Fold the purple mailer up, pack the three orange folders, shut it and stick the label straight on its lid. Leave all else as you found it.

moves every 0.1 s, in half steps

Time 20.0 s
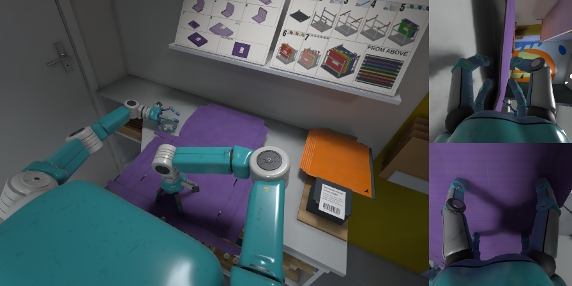C542 R475666365508598516405512470126t500427623i573500623m500573623r427500623e538598336 L461655462598518491519425563049t500531623i531500623m500469623r469500623e386639397

Rt500502501 L503496497
L522500487
Rm500499501 L542504476
R500508500502498500500r501500501 L551504470
L551502470
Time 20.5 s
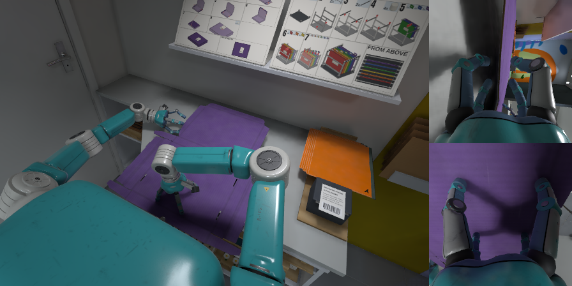C542 R475666365508598516405513470126t500427623i573500623m500573623r427500623e538598336 L470656457598518491519424563049t500531623i531500623m500469623r469500623e386642396

L551504472
R502506500498500500500m500499500r501500500 L548504475502502500500
R502502500493500504500t500503501i497500502 L529502483
R503494503487500507500 L509498494
R506476507489500505500t500502500
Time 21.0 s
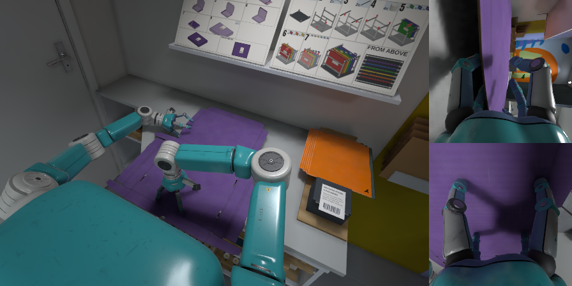C542 R475665365505599509405508470126t500429624i572500624m500572623r428500623e539599336 L478657453598518490520424562049t500531623i532500623m500469623r469500623e388644396

R510462516495500503500i497500501
R522466542t500499500i500500499r499500500
R538480570t500498500i502500499
R545490582
R539494577498500500500
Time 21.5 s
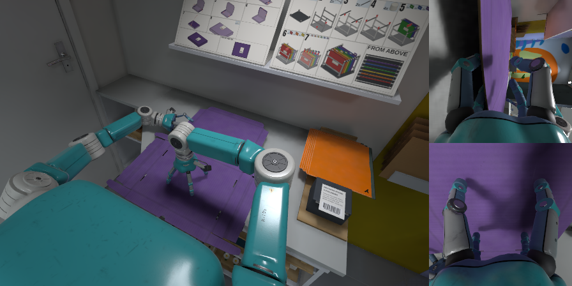C542 R483660381504600508405506470126t500428624i573500623m500572623r427500623e541599335 L478657453598518490520424562049t500531623i532500623m500469623r469500623e387644396

R525510550495500503500
R511530520491500506500
R504542507487500507500e491530506
R501540504487500505500 Li499500499
R502526502493500504500t500501500
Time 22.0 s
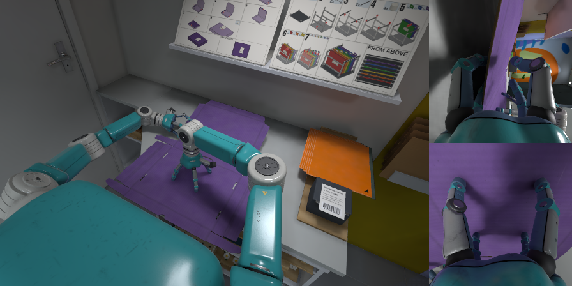C542 R486666386499600499405499469126t500426623i573500623m500572623r427500623e538605337 L478657453598518491520423561052t500531623i531500623m500466624r469500623e387645396

Rm500501500 Lm500503499
Rr501500500
Ri499500500 Li501500501m500504499
R502520500t500503501 L500492498502502498500t500495500i497500501m500501500r504500500
R502528498 L493484487523516491500i496500501r505500500
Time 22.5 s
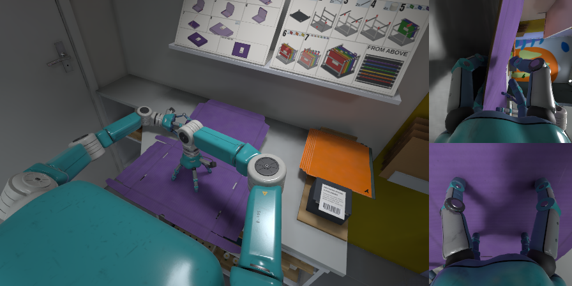C542 R486666386500600500405500469126t500426622i574500623m500573623r427500623e538606337 L478657452598517490519423560051t500531623i531500623m500466623r469500623e388645396

R502536498 L487476476546530484500t500495500i495500500r505500500
R502538498t500504502i498500501 L483472471559538479500t500495500i494500500r505500500
R502536498495498503500m500499500r502500501 L483472469561540478500t500495500i498500499m500502499r505500500
R501530496505498497500t500505502i497500501 L483474467561538480500t500495500r505500500
R501522494520498489500 L480476465564536482500t500495500r505500500
